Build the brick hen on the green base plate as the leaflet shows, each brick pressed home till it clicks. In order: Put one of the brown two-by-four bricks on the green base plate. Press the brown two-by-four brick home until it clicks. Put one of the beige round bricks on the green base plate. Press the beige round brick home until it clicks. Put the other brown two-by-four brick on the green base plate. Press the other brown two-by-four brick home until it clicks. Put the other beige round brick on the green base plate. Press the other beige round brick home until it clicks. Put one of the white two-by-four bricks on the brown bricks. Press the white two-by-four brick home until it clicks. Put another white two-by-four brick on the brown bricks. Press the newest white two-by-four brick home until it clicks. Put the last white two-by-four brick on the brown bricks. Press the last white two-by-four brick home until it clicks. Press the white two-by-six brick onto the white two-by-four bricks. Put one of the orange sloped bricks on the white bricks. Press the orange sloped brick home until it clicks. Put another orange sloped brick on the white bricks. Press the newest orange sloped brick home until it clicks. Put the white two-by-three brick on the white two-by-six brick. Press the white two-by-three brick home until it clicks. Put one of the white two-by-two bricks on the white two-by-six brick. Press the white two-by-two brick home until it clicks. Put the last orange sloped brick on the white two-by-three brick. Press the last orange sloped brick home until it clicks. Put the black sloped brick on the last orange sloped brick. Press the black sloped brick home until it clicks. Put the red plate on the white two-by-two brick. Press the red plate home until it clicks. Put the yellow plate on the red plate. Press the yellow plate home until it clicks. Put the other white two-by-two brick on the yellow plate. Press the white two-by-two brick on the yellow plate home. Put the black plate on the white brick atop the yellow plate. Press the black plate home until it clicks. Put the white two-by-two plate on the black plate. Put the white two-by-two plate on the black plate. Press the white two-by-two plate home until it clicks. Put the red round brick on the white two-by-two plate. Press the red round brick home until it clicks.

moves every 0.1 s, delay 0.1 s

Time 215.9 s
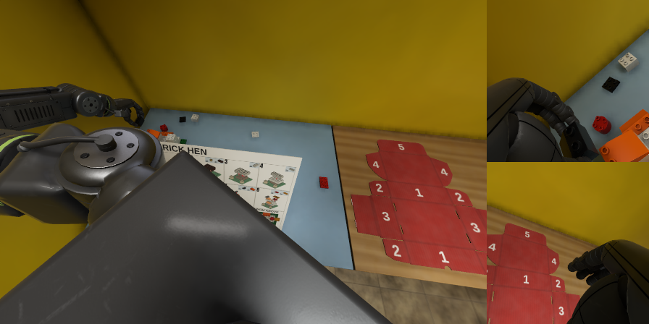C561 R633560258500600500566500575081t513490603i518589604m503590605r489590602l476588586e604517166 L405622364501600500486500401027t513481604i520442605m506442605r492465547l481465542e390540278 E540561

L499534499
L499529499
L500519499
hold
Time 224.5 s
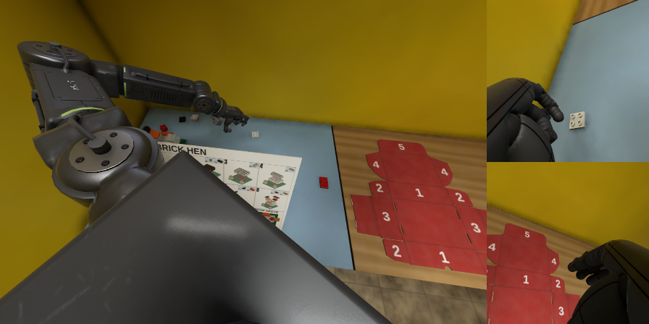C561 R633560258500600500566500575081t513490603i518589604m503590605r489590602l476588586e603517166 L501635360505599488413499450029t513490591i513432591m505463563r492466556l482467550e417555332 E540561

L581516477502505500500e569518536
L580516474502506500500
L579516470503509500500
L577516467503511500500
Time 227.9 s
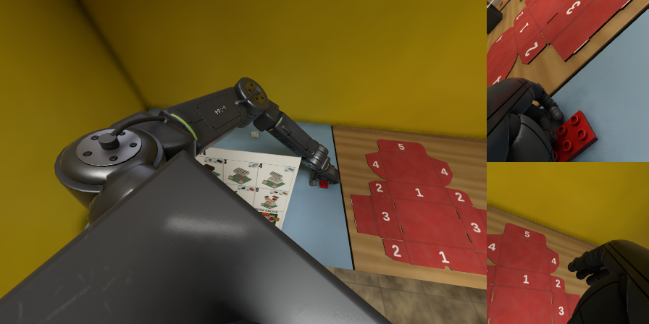C561 R633560258500600500566500575081t513490603i518589604m503590605r489590602l476588586e603517166 L586666315500600500401500513030t513490591i513432591m505463563r492466556l482467550e504578335 E540561

hold
Li499499500
Lt500499500
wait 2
Lt501495500i501505501
hold
Lt501495500i501505500
Lt500497500i500505500
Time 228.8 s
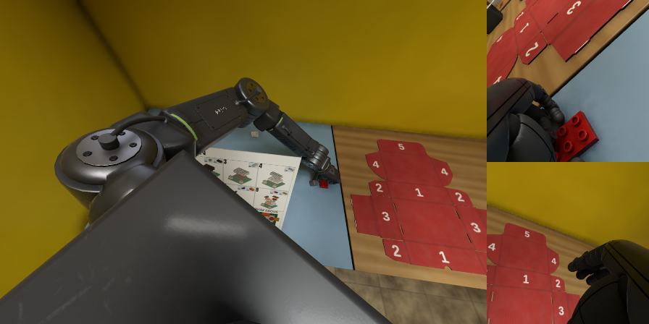C561 R633560258500600500566500575081t513490603i518589604m503590605r489590602l476588586e603517166 L586666315500600500401500514024t514485591i514435591m505463563r492466556l482467550e504578335 E540561

Li500505500
Li500505500
Lt499504500i500505501
Li500504501
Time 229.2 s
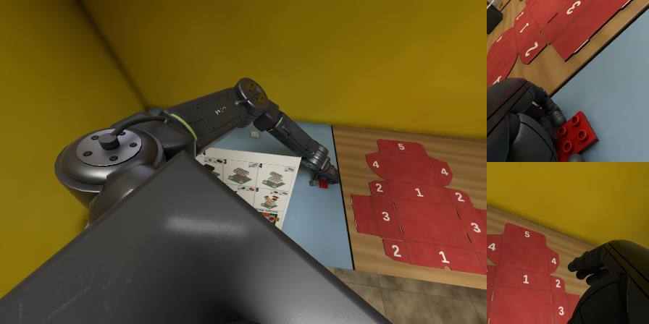C561 R633560258500600500566500575081t513490603i518589604m503590605r489590602l476588586e603517166 L586666315500600500401500513019t513484591i514441591m505463563r492466556l482467550e504578335 E540561

Lt500499500i500501500m500500499
Lt501494499i501503499m500500497r500500497l500500498
hold
Lt501495499i501504499m500500497
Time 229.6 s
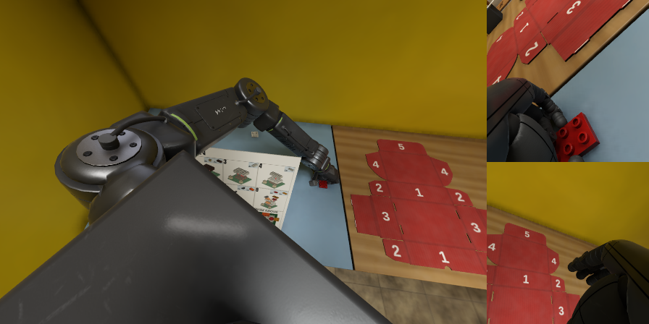C561 R633560258500600500566500575081t513490603i518589604m503590605r489590602l476588586e603517166 L585666315500600500401500513018t514483590i515442591m505463560r492466554l482467548e504578335 E540561

Li500504499m500500497r500500498l500500498
Lr500500498
Lt500497499m500500497r500500498l501500498
hold
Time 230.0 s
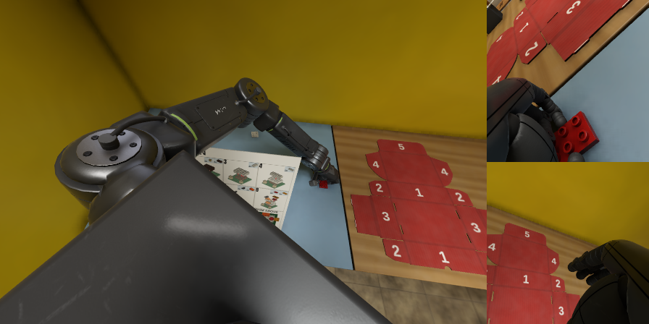C561 R633560258500600500566500575081t513490603i518589604m503590605r489590602l476588586e603517166 L585666315500600500401500514017t514482591i514442591m505463557r492466551l482467546e504578335 E540561

Lm500500497r500500498l500499498
L498498500
L498495500
L499491500m500499499r499499499l500499499
L499488499
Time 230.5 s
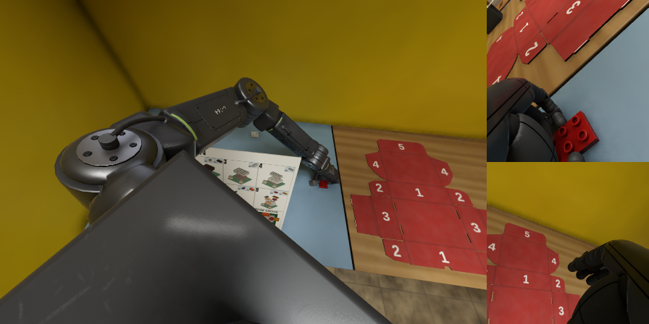C561 R633560258500600500566500575081t513490603i518589604m503590605r489590602l476588586e603517166 L585666315500600500401500513017t514481591i514442591m505463554r492466549l482466544e504578335 E540561

L499485499
L498482499
L498483499
hold
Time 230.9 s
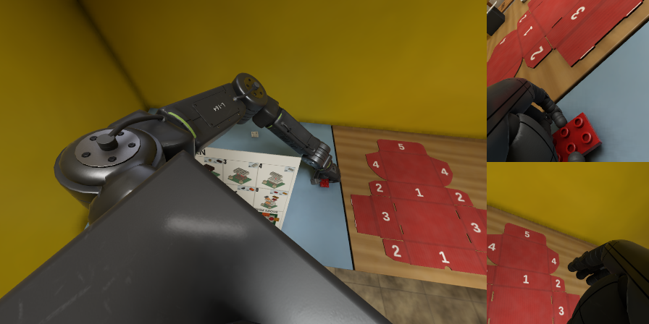C561 R633560258500600500566500575081t513490603i518589604m503590605r489590602l476588586e603517166 L585661315500600500401500513017t514481591i514442591m505462554r491465549l482465544e503575337 E540561

hold
L498497500
hold
hold
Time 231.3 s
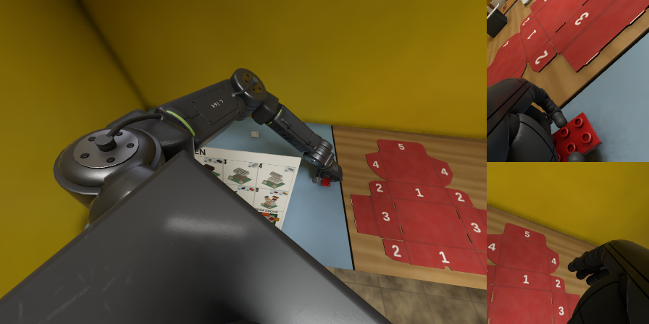C561 R633560258500600500566500575081t513490603i518589604m503590605r489590602l476588586e603517166 L585659315500600500401500513017t514481591i514442591m505462554r491465549l482465544e502574337 E540561

Lt498498499i501506498r500499499
hold
hold
hold
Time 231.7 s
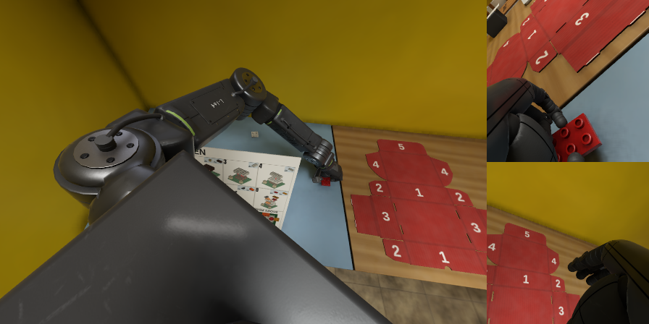C561 R633560258500600500566500575081t513490603i518589604m503590605r489590602l476588586e603517166 L585659315500600500401500513017t513481591i514442591m505462554r491464548l482465544e502574337 E540561

L497499500
hold
hold
hold
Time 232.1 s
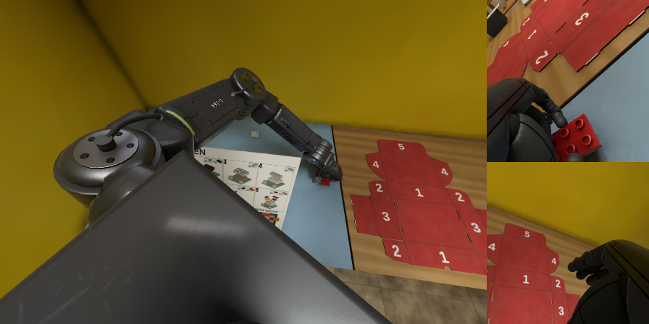C561 R633560258500600500566500575081t513490603i518589604m503590605r489590602l476588586e603517166 L585659315500600500401500513017t513482591i514442591m505462554r491464548l482465544e502574338 E540561

L499500499
hold
L495499501e500496501
L478494510499499500500
L457489520
L441484528498498500500
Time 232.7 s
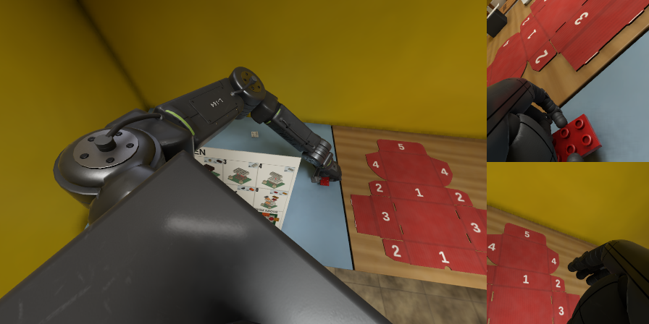C561 R632560258500600500566500575081t513490603i518589604m503590605r489590602l476588586e602517166 L582658317500600500401500513017t513482591i514442591m505462554r491464548l482465544e497572340 E540561

L433482531498498500500
L430482532497496500500
L429482531497494501500e433475517
L429483530497491501500e431477511
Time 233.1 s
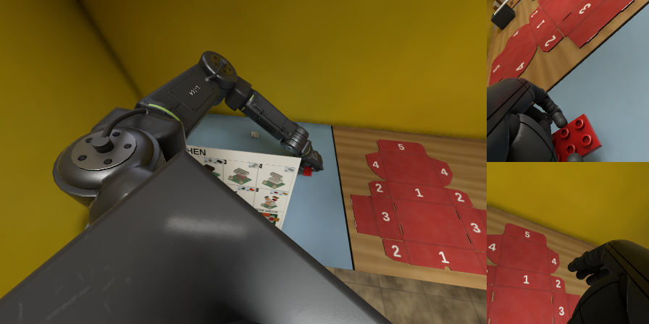C561 R633560258500600500566500575081t513490603i518589604m503590605r489590602l476588586e603517165 L563653327500600498401501510017t513482591i514442591m505462554r491464548l482465544e477567348 E540561

L429483529498489501500e430479505
L428483529498486500500
L427484529498483500500
L427484528498480500500
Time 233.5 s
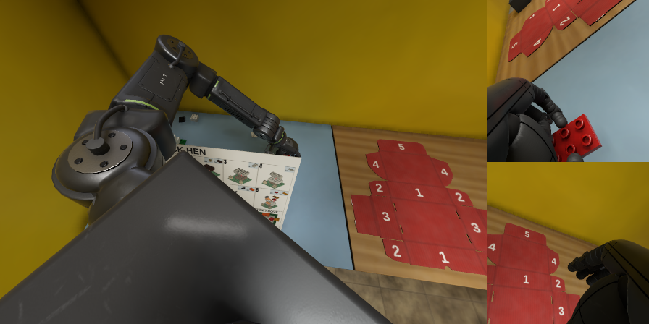C561 R633560258500600500566500575081t513490603i518589604m503590605r489590602l476588586e603517166 L541648337500600496400500498017t513482591i514442591m505462554r491464548l482465544e453561349 E540561

L427484527498478500500
L427484526499476500500
L427485526499474500500
L427485526499473500500
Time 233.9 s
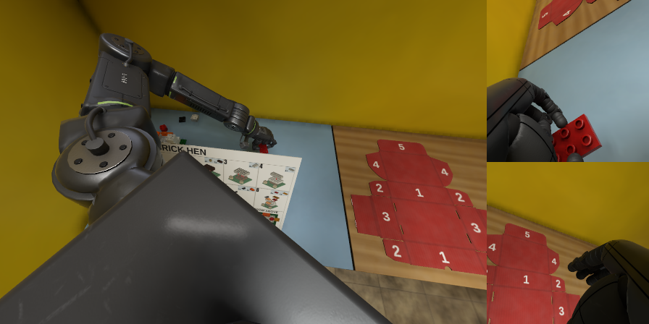C561 R633560258500600500566500575081t513490603i518589604m503590605r489590602l476588586e603517166 L521643345502600495403501477017t513482591i514442591m505462554r491464548l482465544e435559343 E540561

L427485526499472500500
L426485524499472500500t501497498i501505499
L426486523499472500500
L426487521499471500500e456491448
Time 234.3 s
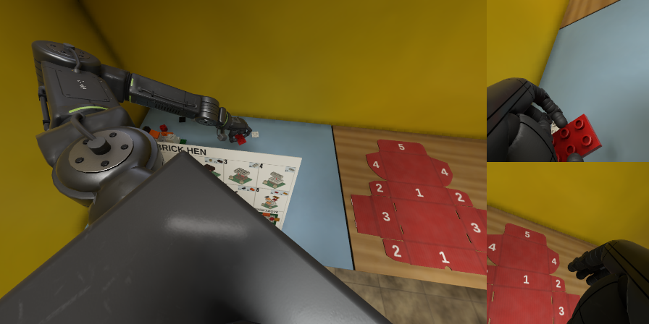C561 R633560258500600500566500575081t513490603i518589604m503590605r489590602l476588586e603517166 L496638354504600494416500446017t513481591i514442592m505462554r491464548l482465544e411555326 E540561

L425488519499471500500
L424490515499470499500
L423492511499470499500
L422494507498469500500
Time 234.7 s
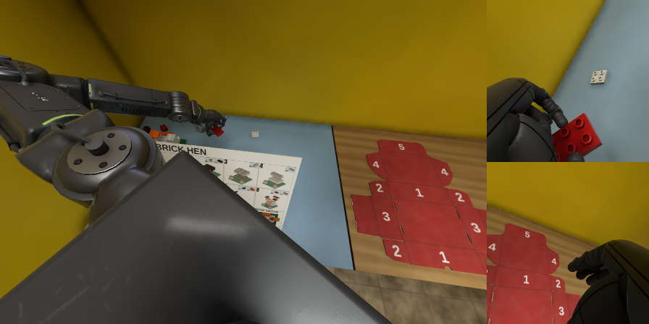C561 R633560258500600500566500575081t513490603i518589604m503590605r489590602l476588586e603517166 L476635360506600494434500425017t514481591i514442592m505462554r491464548l482465544e401552314 E540561

L422496502496468500500e479494450
L422499497495468500500e484495453
L423501493494468500500e487496455
L431502492494472500500
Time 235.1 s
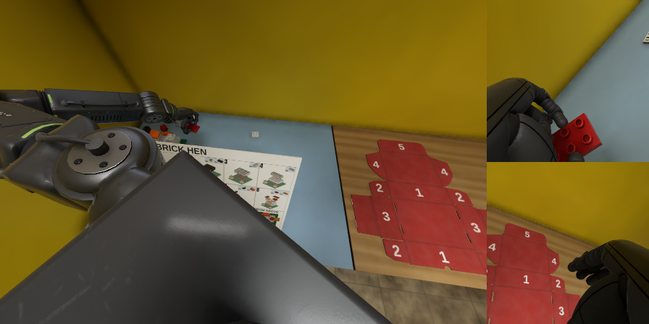C561 R633560258500600500566500575081t513490603i518589604m503590605r489590602l476588586e604517166 L448634362509599493467497406017t514481591i514442592m505462554r491464548l482465544e392550295 E540561

L443503492494476500500
L462511495494484501500
L479519498494491501500
L492523499
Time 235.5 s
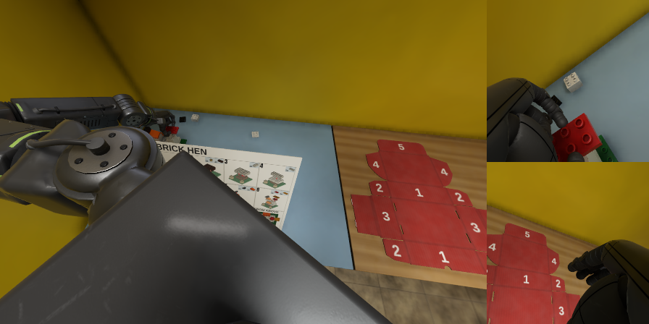C561 R633560258500600500566500575081t513490603i518589604m503590605r489590602l476588586e604517167 L432635361511599490489491401017t514481591i514442592m505462554r491464548l482465544e391548289 E540561

L498521500
L500514500
hold
hold
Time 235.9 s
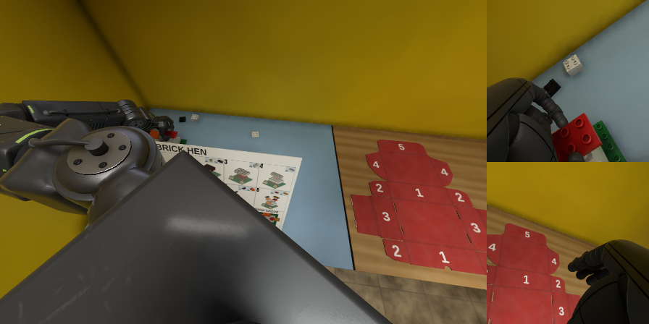C561 R633560258500600500566500575081t513490603i518589604m503590605r489590602l476588586e604517166 L430642360511598486493487401017t514481591i514442592m505462554r491464548l482465544e392551292 E540561

hold
hold
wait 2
Lt499498499i501505498
L501500499
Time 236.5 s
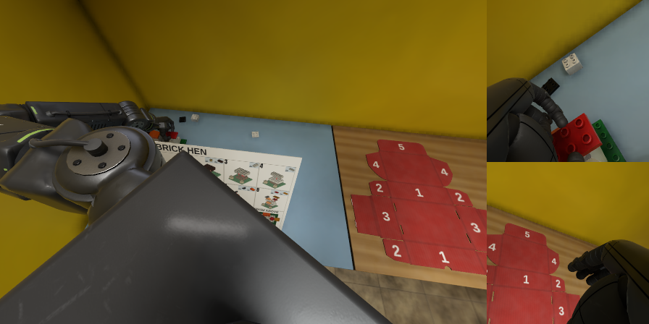C561 R633560258500600500566500575081t513490603i518589604m503590605r489590602l476588586e604517166 L430642360511598487493487401017t514481591i514442592m505462554r491464548l482465544e392551293 E540561

hold
hold
hold
hold
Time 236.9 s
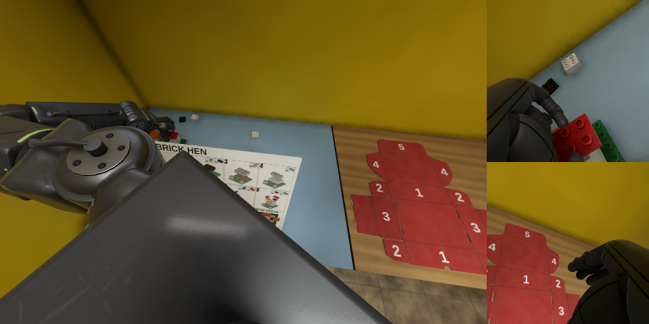C561 R633560258500600500566500575081t513490603i518589604m503590605r489590602l476588586e604517166 L431642360511598487493487401017t513481591i515442592m505462554r491464548l482465544e392551293 E540561

L500499498
hold
L500499498501500499500
L500500498
L500503498
L500505499500500500500
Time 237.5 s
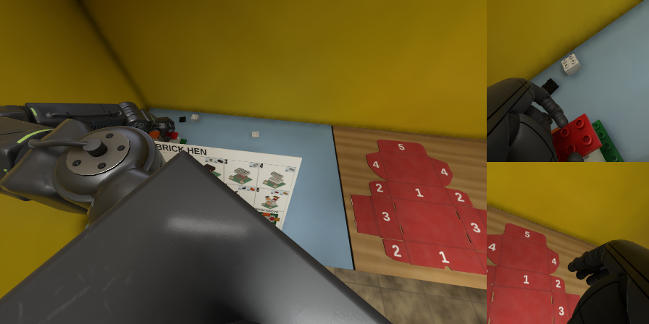C561 R633560258500600500566500575081t513490603i518589604m503590605r489590602l476588586e604517166 L431643360512598487493488401017t513481591i515442592m505462554r491464548l482465544e392551292 E540561

L500505499
hold
hold
hold
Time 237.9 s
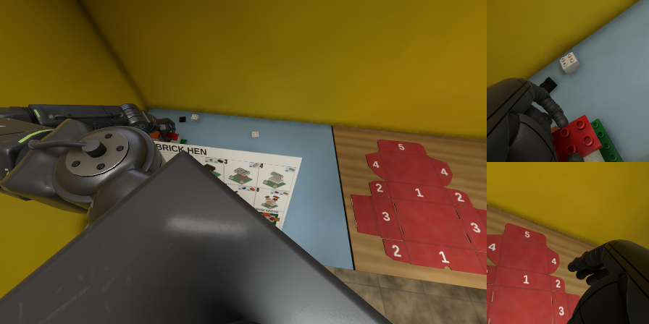C561 R633560258500600500566500575081t513490603i518589604m503590605r489590602l476588586e604517166 L431644360512598487493488401017t513481591i515442592m505462554r491464548l482465544e392552292 E540561

L499501499498500494500
L498501499497500490500
L498500500497500490500
hold
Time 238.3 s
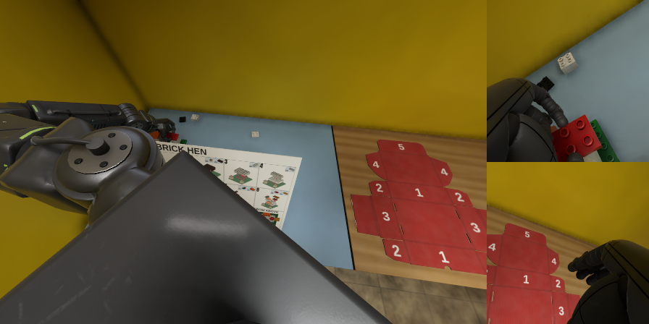C561 R633560258500600500566500575081t513490603i518589604m503590605r489590602l476588586e604517166 L431644360519597484491486401017t513481591i515442591m505462554r491464548l482465544e393548295 E540561

hold
hold
hold
hold
Lt500498499i500504499
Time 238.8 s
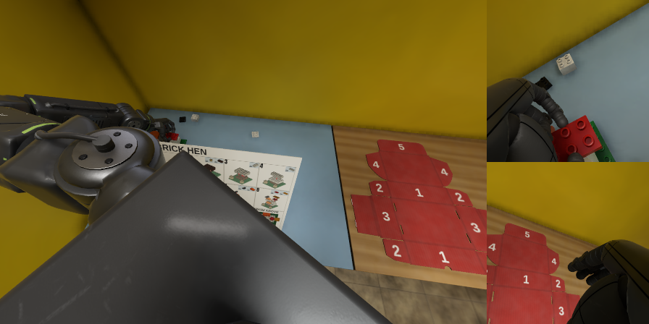C561 R633560258500600500566500575081t513490603i518589604m503590605r489590602l476588586e604517166 L431644360521596484491485401017t513481591i515442592m505462554r491464548l482465544e393547296 E540561

L500498499t500499500i500501500
Lt500501500i500499500
L499495499t500502500e499499496
L499481499t500503500i500498500e498490491
L500467500t500503500i500497500
L500469504502500503500t500506500i499493500m500501503r500500501l500500501
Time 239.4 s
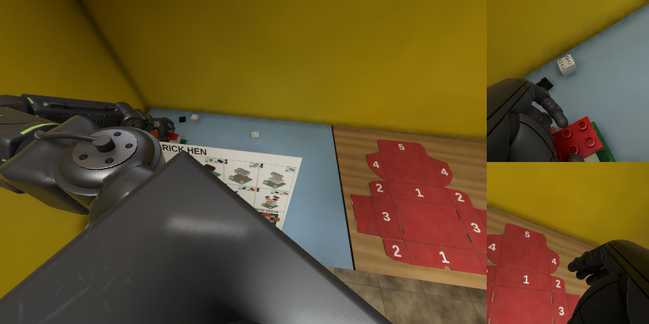C561 R633560258500600500566500575081t513490603i518589604m503590605r489590602l476588586e604517166 L431641360521596484491485401020t513484591i515440592m505462554r491464548l482465544e393545294 E540561

L500481509504501506500t499510503i498488503m500501506r500500503l500500503
L500493514506501508500t499513508i498484509m500501506r500501504l500502504
L499499517508501510500t500514512i499483513m500500505r500500503l500501502
L498502523510501513500t502512510i500490510m500500503l500500501
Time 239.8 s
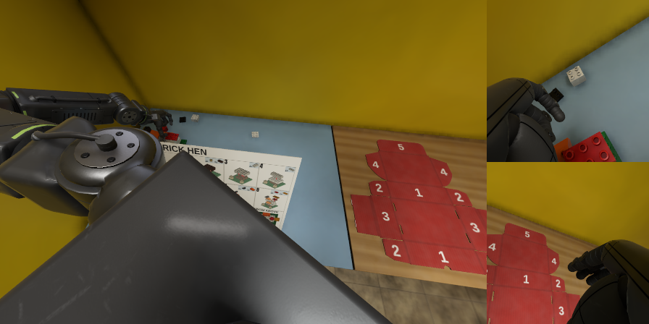C561 R633560258500600500566500575081t513490603i518589604m503590605r489590602l476588586e604517166 L430635363515598488491489401039t512496597i513424599m505464560r491465551l482466547e392546293 E540561

L498504526512501515500t502506505r500500502l500500501
L498506522510501512500t500502501i500500501m500500501
L499509513t499501500l500500501
L499515505r500500501l500500501
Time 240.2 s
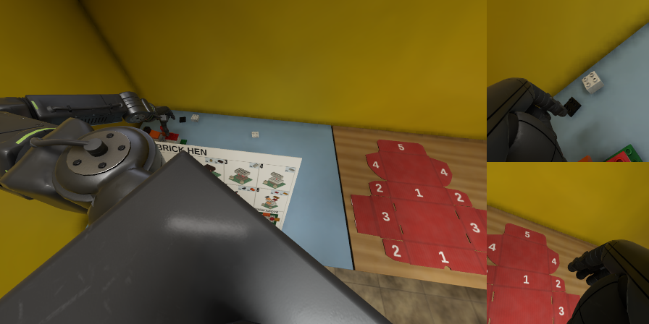C561 R633560258500600500566500575081t513490603i518589604m503590605r489590602l476588586e604517166 L430637370503600497491498400052t514504605i513417606m505464562r492465553l481466548e393551295 E540561

L500519501
L500519500l501500501
L500516499r500501501
Lt502493502
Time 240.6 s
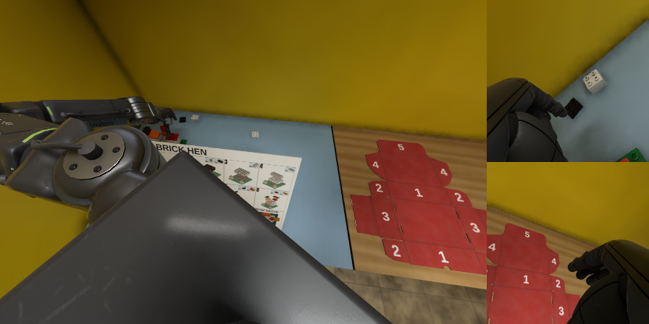C561 R633560258500600500566500575081t513490603i518589604m503590605r489590602l476588586e603517167 L430641372500600499491499400059t510512602i513418606m505464562r492465554l482466549e393554299 E540561

L496508498t504490503l500501501
L494489498t507487503
L495468496t507486503
L498464484t506486503
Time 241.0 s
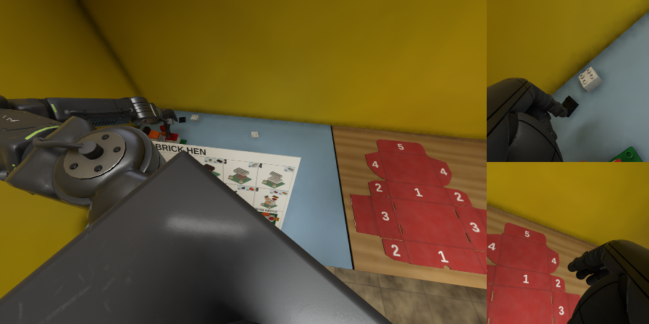C561 R633561258500600500566500575081t513490603i518589604m503590605r489590602l476588586e603517167 L429642372499600497491497400059t510512602i513418606m505464562r492466555l482467550e393554299 E540561

L502470471t502496501
L503483470t499503500
Lt497506499
hold
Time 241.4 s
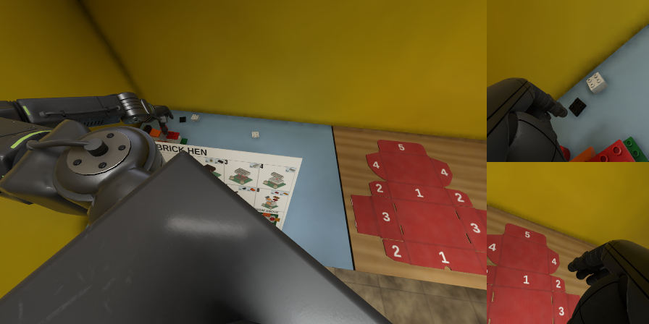C561 R633560258500600500566500575081t513490603i518589604m503590605r489590602l476588586e604517166 L430632365500600500491500400049t514502605i513418606m505464562r492466555l482467550e391549288 E540561

Lt499502500
hold
hold
L500504510e501506509
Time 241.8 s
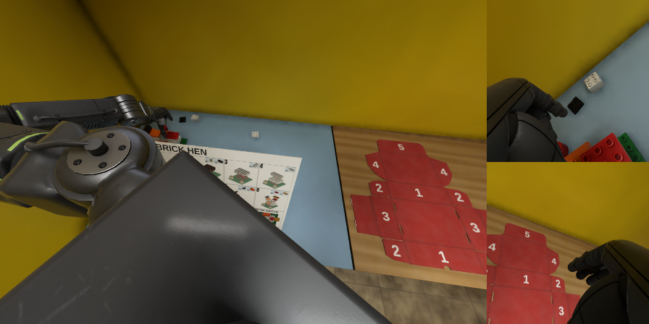C561 R633560258500600500566500575081t513490603i518589604m503590605r489590602l476588586e604517166 L430632363500600500491500400052t513506605i513418606m505464562r492466555l482467550e391549287 E540561

L500508522
L499511532
L499513535
L499513526
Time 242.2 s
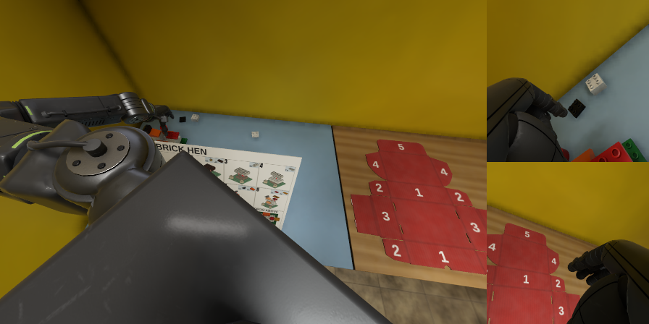C561 R633560258500600500566500575081t513490603i518589604m503590605r489590602l476588586e604517167 L430634369500600500491500400052t513505605i513418606m505464562r492466555l482467550e392551292 E540561

L500513515
L500516505
L500520500
L499519499
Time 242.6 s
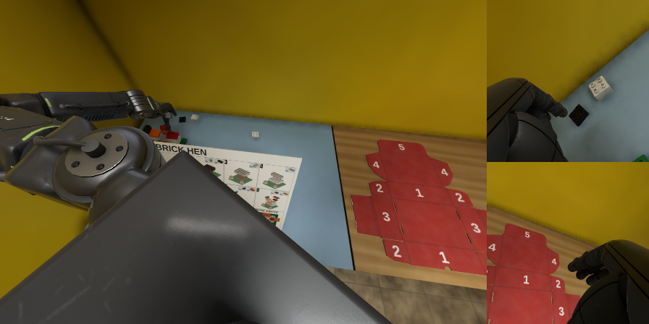C561 R633560258500600500566500575081t513490603i518589604m503590605r489590602l476588586e604517166 L430639375500600500491500400052t513505605i513418606m505464562r492466555l482467550e394553300 E540561

L500517498
hold
L497509498
L495490498
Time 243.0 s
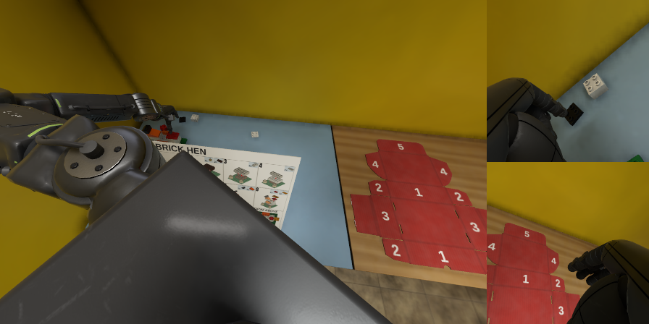C561 R633560258500600500566500575081t513490603i518589604m503590605r489590602l476588586e603517167 L430641376500600499491499400054t509507604i513418606m505464562r492466555l482467550e394554303 E540561

L495471495t506498501
L497465480e488491463
L500469465
L502482465t499500500
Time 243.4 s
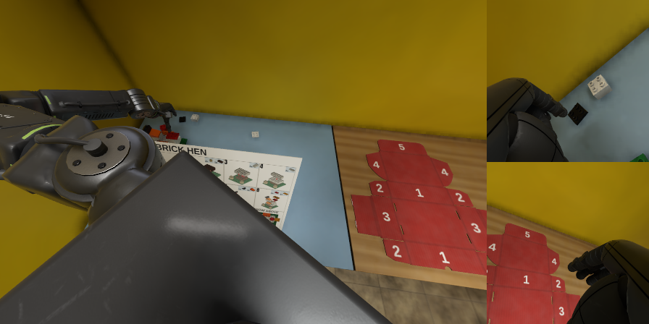C561 R633560258500600500566500575081t513490603i518589604m503590605r489590602l476588586e604517166 L430636374500600499491499400052t514505605i513418606m505464562r492466555l482467550e394551298 E540561

L502491477501500500500
L501497490
hold
hold
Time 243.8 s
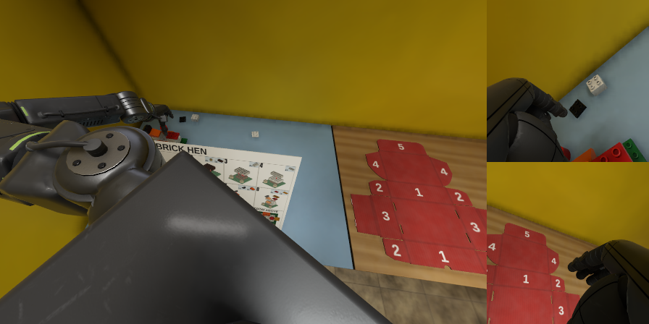C561 R633560258500600500566500575081t513490603i518589604m503590605r489590602l476588586e603517167 L430631366500600500491500400052t513505605i513418606m505464562r492466555l482467550e391550290 E540561

hold
L498486496500501500500t500498500i500499500
L496472494500503500500t500495497i500504495
L494461492500504500500t500491492i500509490
